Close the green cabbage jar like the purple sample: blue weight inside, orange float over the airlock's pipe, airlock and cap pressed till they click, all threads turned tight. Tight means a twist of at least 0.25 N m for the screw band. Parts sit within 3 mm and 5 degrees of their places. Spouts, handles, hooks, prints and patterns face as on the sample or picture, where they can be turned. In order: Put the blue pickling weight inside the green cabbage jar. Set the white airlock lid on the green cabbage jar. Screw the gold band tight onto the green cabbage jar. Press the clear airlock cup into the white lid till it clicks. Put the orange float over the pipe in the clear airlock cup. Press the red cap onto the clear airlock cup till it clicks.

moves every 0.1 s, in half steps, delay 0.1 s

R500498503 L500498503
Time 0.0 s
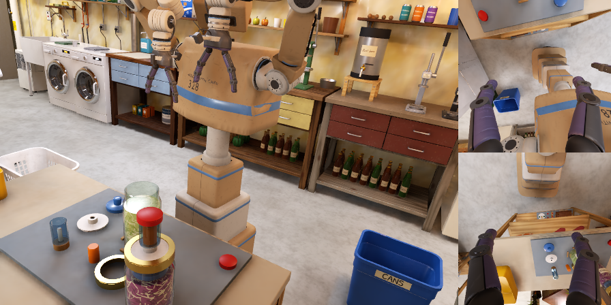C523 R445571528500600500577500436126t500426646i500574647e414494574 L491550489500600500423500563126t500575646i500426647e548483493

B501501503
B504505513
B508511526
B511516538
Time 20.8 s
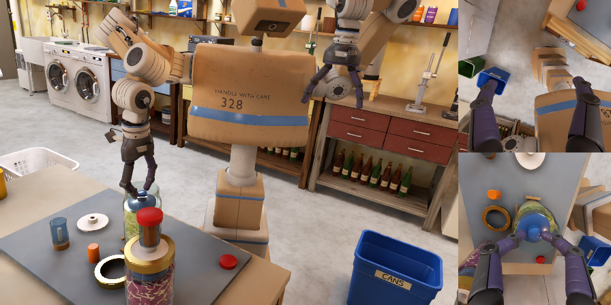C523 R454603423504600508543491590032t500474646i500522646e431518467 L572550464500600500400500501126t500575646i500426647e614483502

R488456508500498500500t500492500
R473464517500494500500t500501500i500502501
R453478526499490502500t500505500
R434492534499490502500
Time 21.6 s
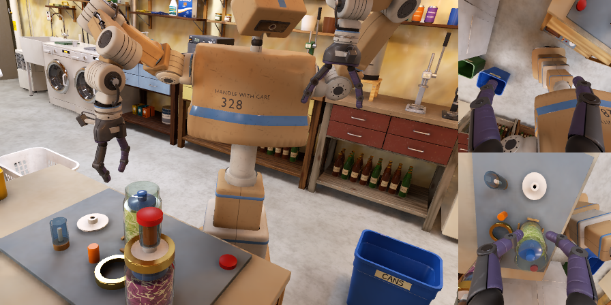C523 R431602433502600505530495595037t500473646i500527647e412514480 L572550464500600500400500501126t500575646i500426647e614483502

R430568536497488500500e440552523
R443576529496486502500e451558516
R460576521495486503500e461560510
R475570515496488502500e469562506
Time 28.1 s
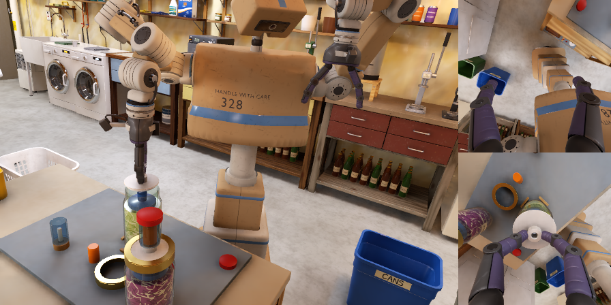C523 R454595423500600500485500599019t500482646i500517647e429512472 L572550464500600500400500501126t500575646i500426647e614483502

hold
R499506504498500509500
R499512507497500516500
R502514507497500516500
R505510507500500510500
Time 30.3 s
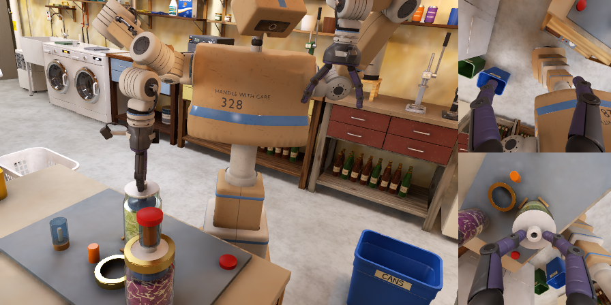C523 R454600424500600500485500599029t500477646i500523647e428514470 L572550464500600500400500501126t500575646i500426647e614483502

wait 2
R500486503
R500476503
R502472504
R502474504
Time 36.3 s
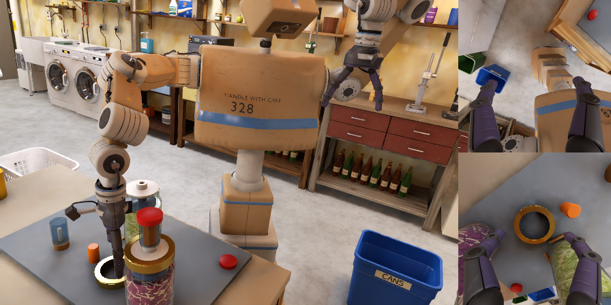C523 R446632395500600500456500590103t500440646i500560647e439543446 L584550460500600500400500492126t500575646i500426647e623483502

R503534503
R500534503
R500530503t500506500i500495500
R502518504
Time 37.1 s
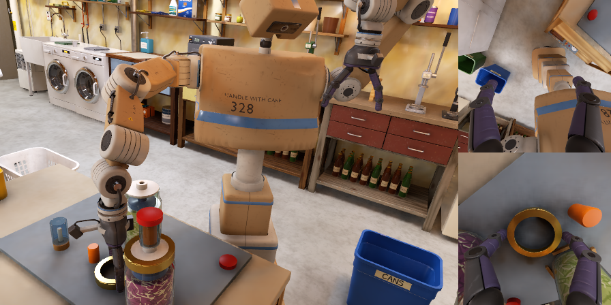C523 R446642395500600500456500590091t500446646i500553647e441549445 L584550460500600500400500492126t500575646i500426647e623483502

Rt500503500i500495500
Rt500504500i500495500
Rt500502500
Rt500508500i500486500
R501490506t500515500i500476499
R501480506t500517500i500475498
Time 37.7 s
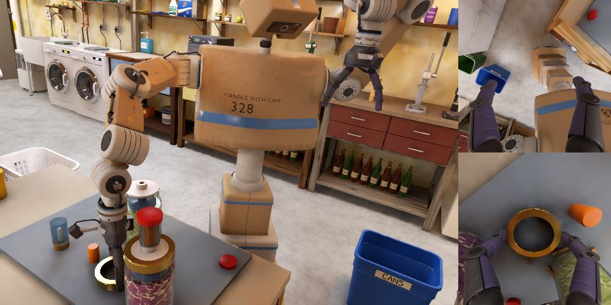C523 R446641395500600500456500590085t500447646i500549647e440549445 L584550460500600500400500492126t500575646i500426647e623483502

R502462504500496500500t500519499i500474497
R500444503500490500500
R501424506500480500500i500474497
R502408510500472500500
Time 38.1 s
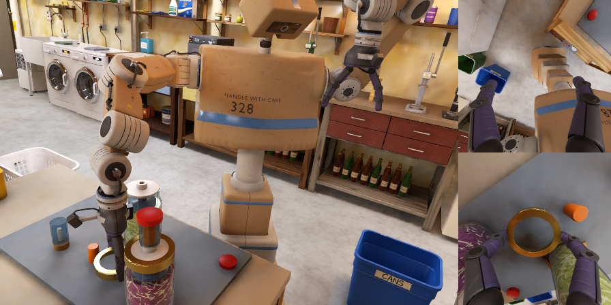C523 R446628395500600500447500584084t500448646i500548647e438541446 L584550460500600500400500492126t500575646i500426647e623483502

R503394513500462500500
R503388515502456501500
R505388517502452501500
R506388521502450501500
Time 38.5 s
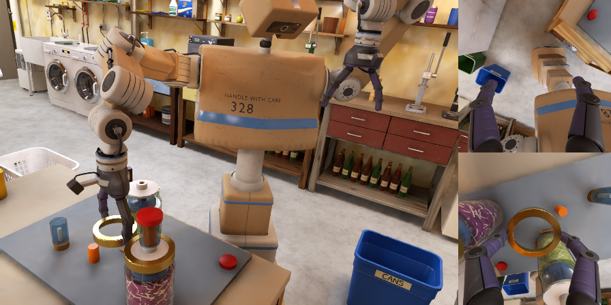C523 R447608397500600499425500566084t500448646i500548647e437526450 L584550460500600500400500492126t500575646i500426647e623483502

R507388526502448501500
R509390530501450498500
R513392539501450498500e518428535
R513402547502448501500e517426542
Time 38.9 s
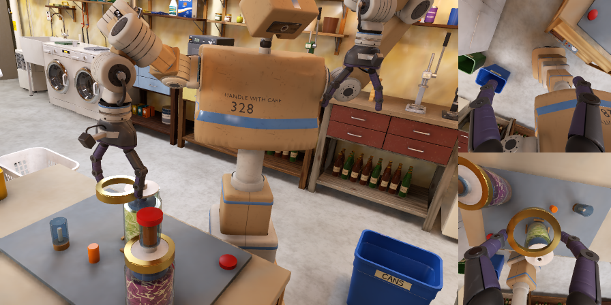C523 R449583404500600499404500529084t500448646i500548647e438510457 L584550460500600500400500492126t500575646i500426647e623483502

R514416555502448501500
R518440561502448501500
R518476561503450500500
R515510558503448500500
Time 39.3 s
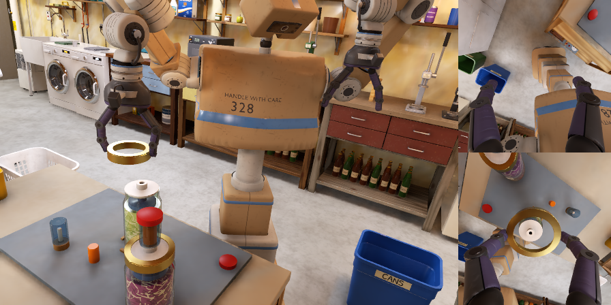C523 R452573414499600500400499496084t500448646i500548647e435499467 L584550460500600500400500492126t500575646i500426647e623483502

R514546550501448498500
R511570540501450498500
R507578529501454498500
R505574519500460500500
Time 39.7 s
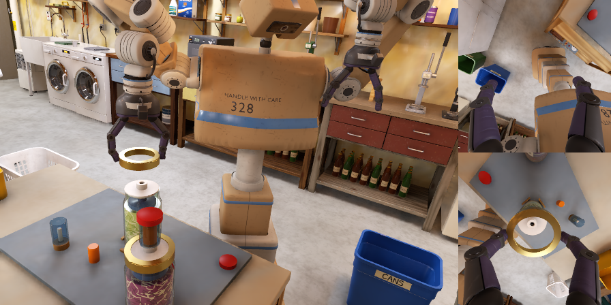C523 R454588423500600500410500457084t500448646i500548647e426503469 L584550460500600500400500492126t500575646i500426647e623483502

R504562511500470500500
R504544508500478500500e488532483
R501526506498486499500
R500512503498494499500
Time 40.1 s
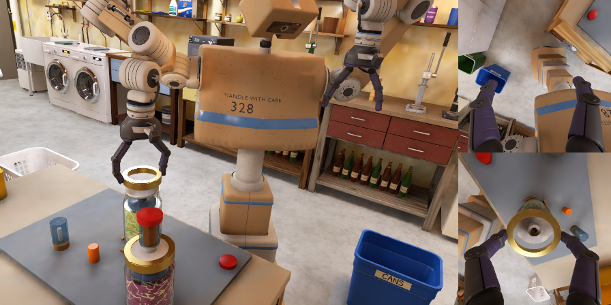C523 R454597424500600500417500444084t500448646i500548647e423509466 L584550460500600500400500492126t500575646i500426647e623483502

R500504503500498500500
hold
hold
hold
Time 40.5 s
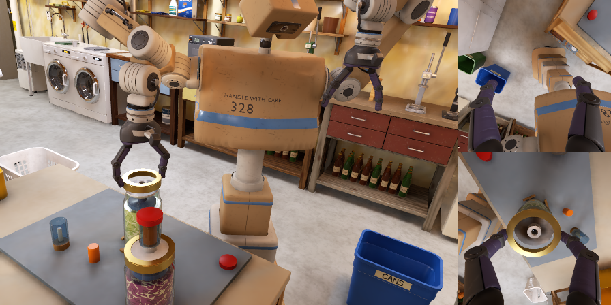C523 R454598424500600500417500444084t500448646i500548647e423509466 L584550460500600500400500492126t500575646i500426647e623483502

hold
R502502501
R502506501
R500508503
R500510503
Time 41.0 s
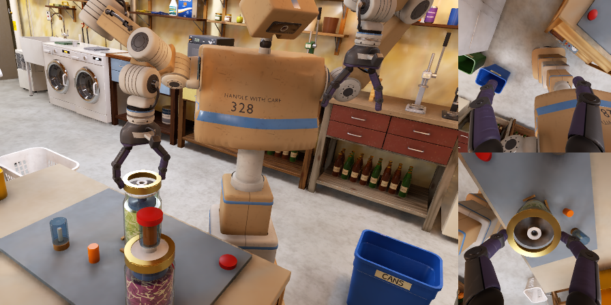C523 R454599424500600500417500444084t500448646i500548647e423510465 L584550460500600500400500492126t500575646i500426647e623483502

R500512503
R500510503e496516492
R502508501e495518491
R502508501e496516492
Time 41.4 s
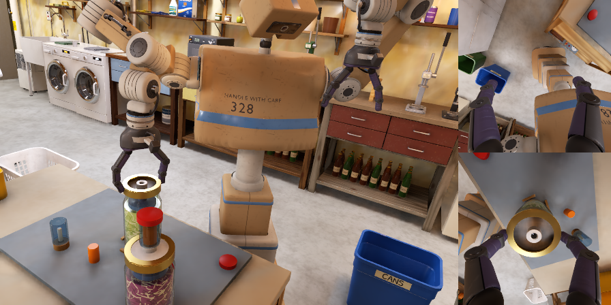C523 R454602424500600500417500444084t500448646i500548647e422513464 L584550460500600500400500492126t500575646i500426647e623483502

Re498510493
R502502504
hold
hold
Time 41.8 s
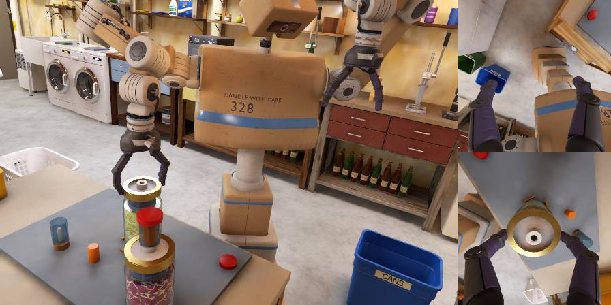C523 R454603424500600500417500444084t500448646i500548647e421514463 L584550460500600500400500492126t500575646i500426647e623483502

hold
R500498503500514500500t500517499i500475497
R502498504500532500500t500515500i500478498
R502498504500550500500t500514500i500480498
R502500504498564499500t500513500i500481499
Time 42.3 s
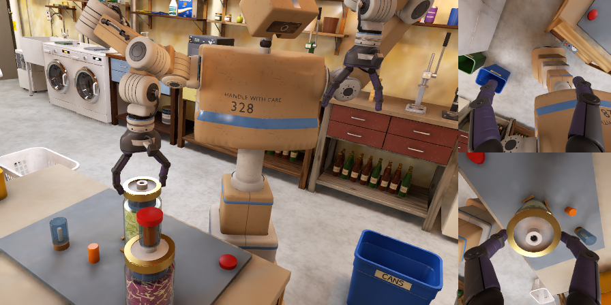C523 R454603424500600500410500457084t500448646i500549647e421515463 L584550460500600500400500492126t500575646i500426647e623483502

R501500506498582499500t500512500i500482499
R501500506500600500500
R502500504500610500500t500511500i500483499e502508494
R502500504500610500500
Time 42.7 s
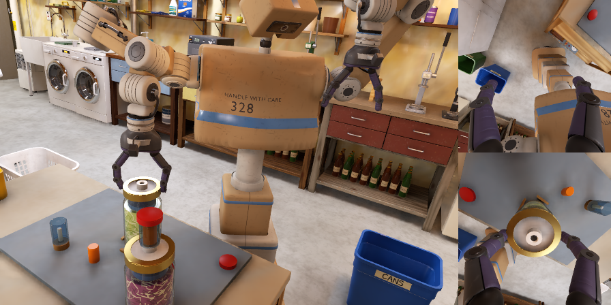C523 R454603424500600500405500531084t500448646i500549647e419517463 L584550460500600500400500492126t500575646i500426647e623483502

R501500506500610500500i500484499
R502500504500614500500e504500498
R502500504500610500500
R502500504500610500500e503502497
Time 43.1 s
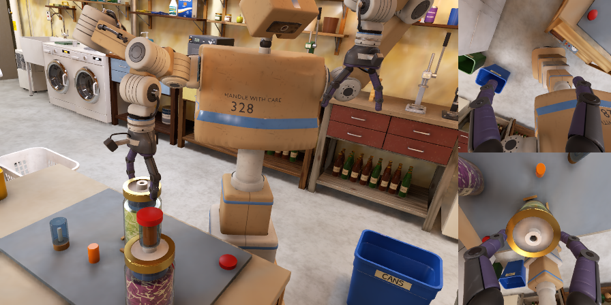C523 R454603424500600500447500585084t500447646i500548646e419518462 L584550460500600500400500492126t500575646i500426647e623483502

R502500504500612500500
R502500504500612500500e505496497
R503500503500610500500
R503498503500614500500
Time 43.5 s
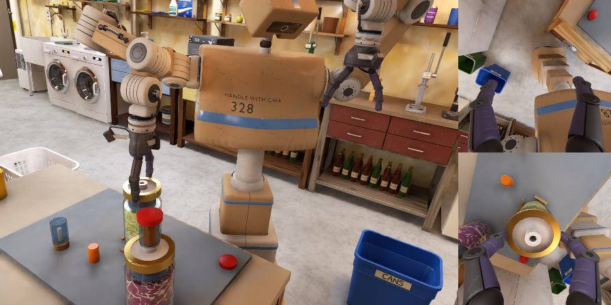C523 R455604424500600500526500597084t500447646i500548646e420518462 L584550460500600500400500492126t500575646i500426647e623483502

R502500501498612499500e504500498
R502500501498612499500
R500498503500612500500e505500497
R500500503500612500500
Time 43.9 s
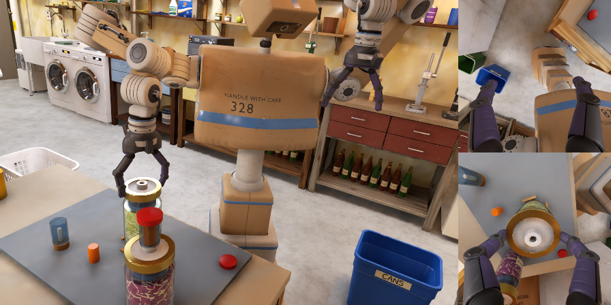C523 R455604424500600500589500546084t500447646i500548646e419518462 L584550460500600500400500492126t500575646i500426647e623483502

R500500503500610500500e508496496
R500498503500610500500
R500498503500612500500
R500500503500612500500e505500497
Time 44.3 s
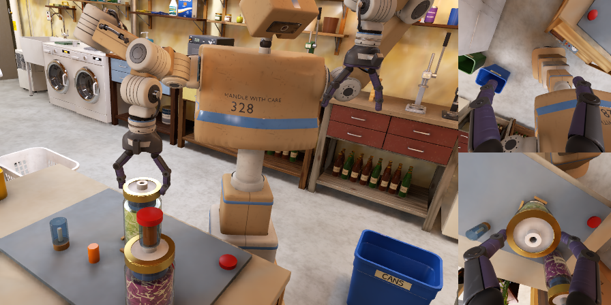C523 R455604424500600500591500459084t500447646i500548646e419519462 L584550460500600500400500492126t500575646i500426647e623483502

R500500503500612500500e508492499
R500498503500612500500
R500498503500610500500
R500500503500608500500
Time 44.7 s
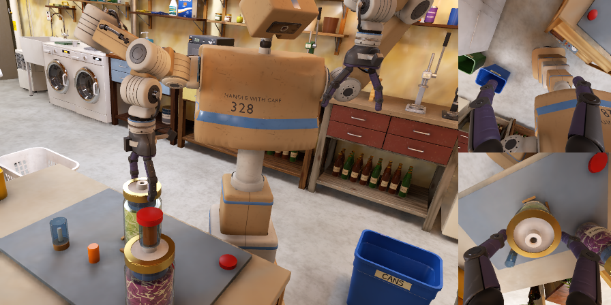C523 R455604423500600500541500409084t500448646i500549646e419519462 L584550460500600500400500492126t500575646i500426647e623483502

R500500503500592500500e501504496
R500498503500574500500e506490499
R500498503500540500500
R502498504500514500500
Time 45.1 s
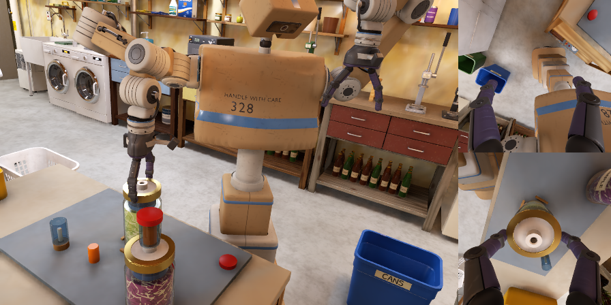C523 R454604423500600500480500402084t500448646i500549646e420519462 L584550460500600500400500492126t500575646i500426647e623483502

hold
hold
R501498506t500508500i500488500
R502496507t500503500i500496500
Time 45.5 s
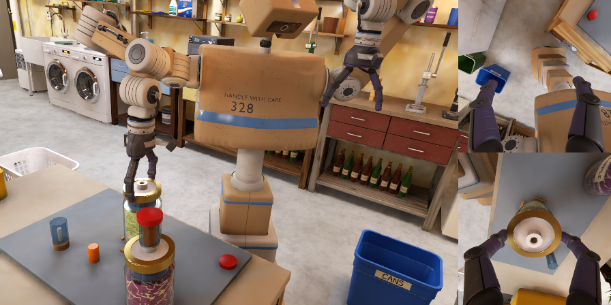C523 R454604424500600500478500402085t500449646i500550646e419519462 L584550460500600500400500492126t500575646i500426647e623483502

Rt500499500i500501500
R502498504500496500500t500496500i500502500
R502498504500474500500t500494500i500503500
R500496503500446500500t500493500i500507501e507490501
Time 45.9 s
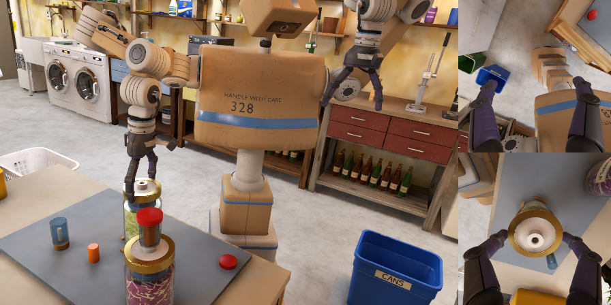C523 R454604424500600500485500401092t500445646i500554646e419519462 L584550460500600500400500492126t500575646i500426647e623483502

R502496501500420500500t500496500i500507501
R503496503500404500500i500504500
R502498501500394500500i500499500
R502498501500392500500e510486500
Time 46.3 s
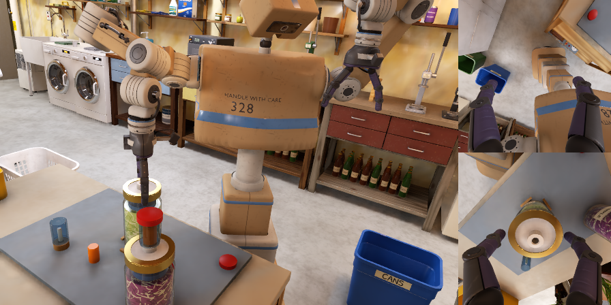C523 R455604424500600500558500418101t500441646i500559646e420517462 L584550460500600500400500492126t500575646i500426647e623483502

R500498503500392500500
R500496503500392500500
R502496504500394500500e503502497
R502496501500390500500
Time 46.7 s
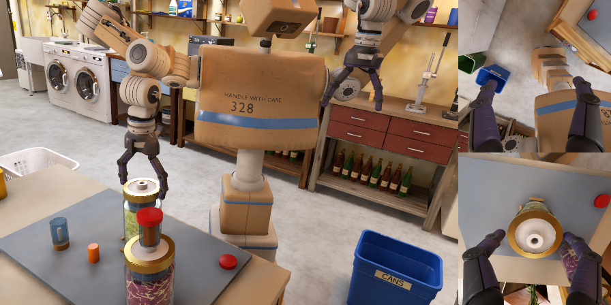C523 R455604424500600500599500484100t500441646i500558646e421515463 L584550460500600500400500492126t500575646i500426647e623483502

R500498503500390500500
R500498503500394500500e503502497
R503496503500392500500
R503496503500394500500
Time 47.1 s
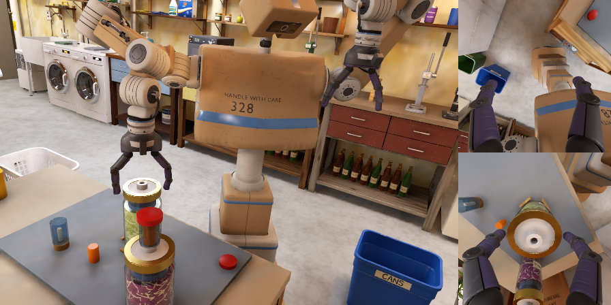C523 R455604424500600500581500559100t500441646i500558646e421515463 L584550460500600500400500492126t500575646i500426647e623483502

R500498503499392502500e503502497
R500498503499396502500t500505500i500495500
R500496503500410500500
R500496503500432500500i500495500
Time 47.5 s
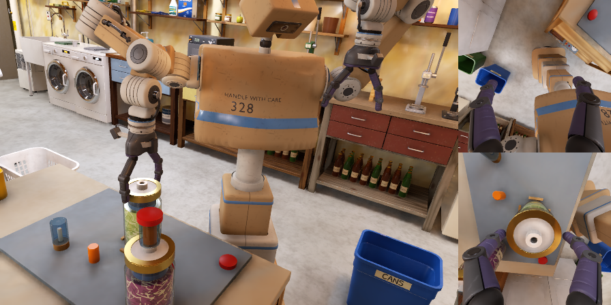C523 R454604424500600500530500595093t500445646i500555646e421514463 L584550460500600500400500492126t500575646i500426647e623483502

R502496501500460500500t500502500i500494500
R503498503500486500500t500502500i500494500
Rt500497500i500494500
R500498503t500504501i500491501
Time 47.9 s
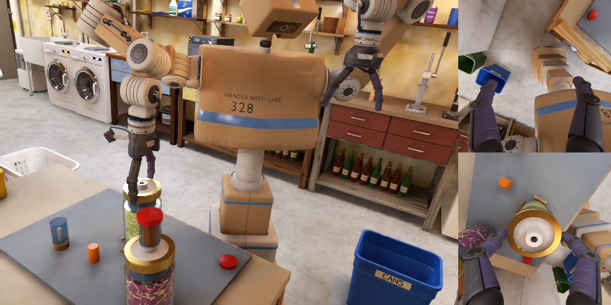C523 R455604424500600500512500599089t500445646i500551646e422514463 L584550460500600500400500492126t500575646i500426647e623483502

Rt500517501i500475499
Rt500528498i500460493
R500498503500504500500t500530497i500456491
R500498503500526500500t500531496i500454489
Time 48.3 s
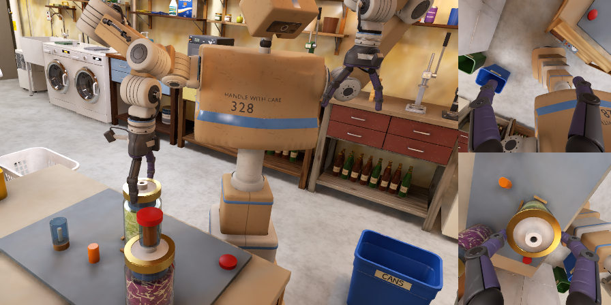C523 R455604424500600500513500599084t500448646i500549647e422514463 L584550460500600500400500492126t500575646i500426647e623483502

R500498503500554500500
R500498503500582500500
R500500503500602500500
R500500503500610500500
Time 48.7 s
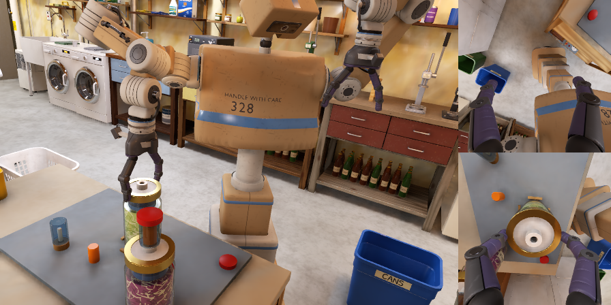C523 R455604424500600500563500578084t500448646i500549647e420517462 L584550460500600500400500492126t500575646i500426647e623483502

R500502503500612500500e499512494
R500502503500610500500
R500504503500608500500
R500504503500612500500
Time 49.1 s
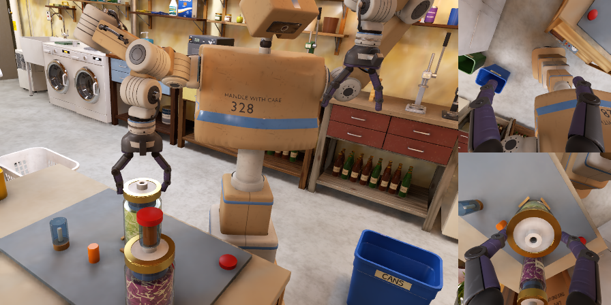C523 R455605424500600500600500498084t500448646i500548646e419519462 L584550460500600500400500492126t500575646i500426647e623483502

R500506503500612500500e507500495
R499506504500612500500
R499506504500608500500
R499508504501596498500e502510494
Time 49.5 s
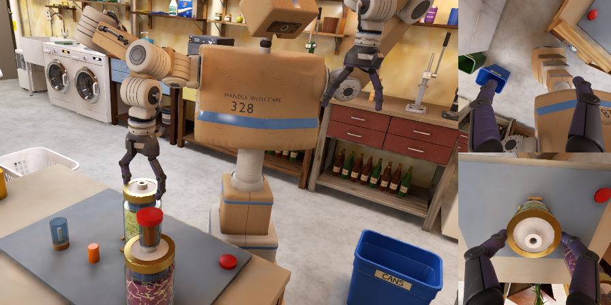C523 R455605423500600499568500427084t500448646i500548646e419520461 L584550460500600500400500492126t500575646i500426647e623483502

R499510504501576498500e505500497
R501508506500554500500e507496498
R501508506500538500500e505498497
R502508504500520500500
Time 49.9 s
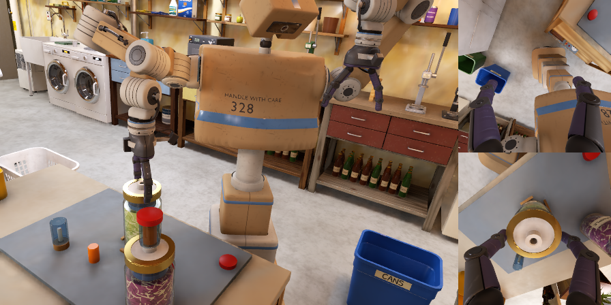C523 R455605423500600499539499408083t500448646i500548646e420519462 L584550460500600500400500492126t500575646i500426647e623483502

hold
hold
R499504504t500523499i500465495
R499502504t500508500i500488500
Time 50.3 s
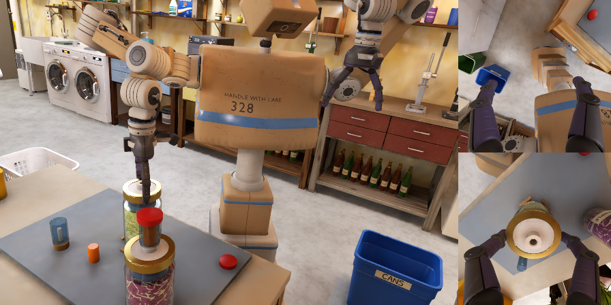C523 R455605423500600499537499407083t500448646i500548646e419519462 L584550460500600500400500492126t500575646i500426647e623483502

R499498504t500499500i500501500
R499496504t500497500i500503500
Rt500495500i500504501
R500496503t500492500i500508501
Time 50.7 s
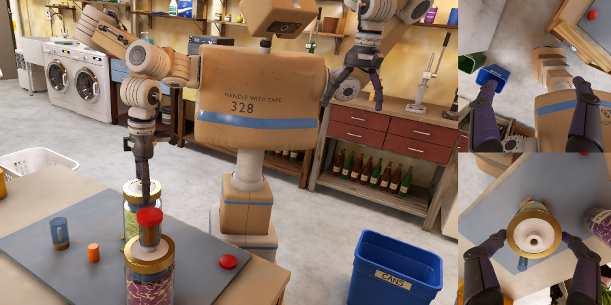C523 R454605424500600499537499407093t500444646i500553647e419518462 L584550460500600500400500492126t500575646i500426647e623483502

Rt500495500i500507500
Rt500499500i500504500
Ri500501500
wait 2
R502498501
hold
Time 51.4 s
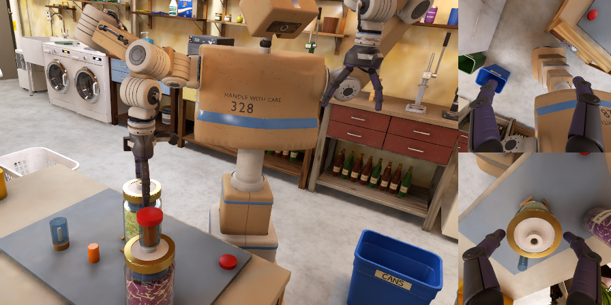C523 R454605424500600499537500407101t500441646i500559647e420518462 L584550460500600500400500492126t500575646i500426647e623483502

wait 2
R500490503
R500482503
R502470501
R499462502500498500500
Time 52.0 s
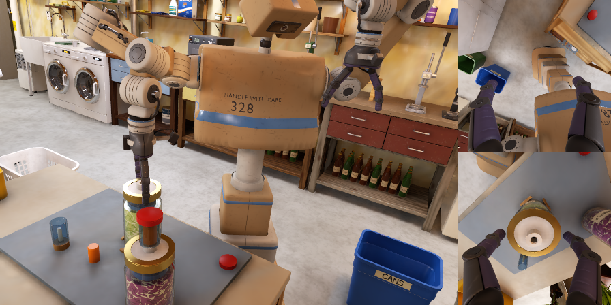C523 R454603424500600500537500407101t500441646i500559647e420517462 L584550460500600500400500492126t500575646i500426647e623483502

R486462501500496500500e506476512
R470470499500494500500t500506500i500495500e502474517
R447480493500490500500t500512500i500489500e490486518
R426492489500488500500i500489500e480502515
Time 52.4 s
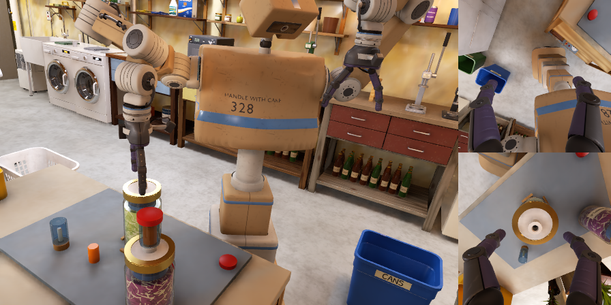C523 R448596422500600500541499409090t500447646i500554647e418513466 L584550460500600500400500492126t500575646i500426647e623483502

R412506488502488501500t500507500i500489500e477512512
R404516489502488501500t500504500i500489500e477516510
R404526489499486502500t500504500i500489500e479520506
R405534487499486502500t500505500i500495500e482526500
